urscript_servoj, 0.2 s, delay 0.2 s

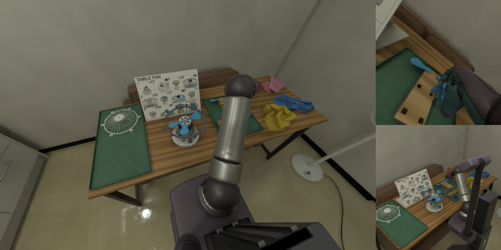R joints 31 55 -21 65 67 45 -83, 620 -387 79, 7 -1 -100, 100 0 7, 1, tips 18 34 106, 18 57 108, 7 44 65, -9 41 58, -21 40 52. Torso joints 628. Base. Camera 14 129 706, 59 -18 -79, -30 -95 0
servoj([0.5480, 0.9679, -0.3738, 1.1425, 1.1662, 0.7940, -1.4447])
rq_move(252)
set_thumb([0.018, 0.034, 0.106])
set_index([0.018, 0.057, 0.108])
set_middle([0.007, 0.044, 0.065])
set_ring([-0.009, 0.041, 0.058])
set_little([-0.021, 0.040, 0.052])
set_torso([0.628])
set_base([0.000, 0.000, 0.0000])

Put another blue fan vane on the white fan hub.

servoj([0.4164, 0.7319, -0.3887, 1.3427, 0.9804, 0.8997, -1.5401])
rq_move(254)
set_thumb([0.018, 0.041, 0.103])
set_index([0.020, 0.050, 0.104])
set_middle([0.007, 0.044, 0.063])
set_ring([-0.010, 0.041, 0.057])
set_little([-0.021, 0.041, 0.051])
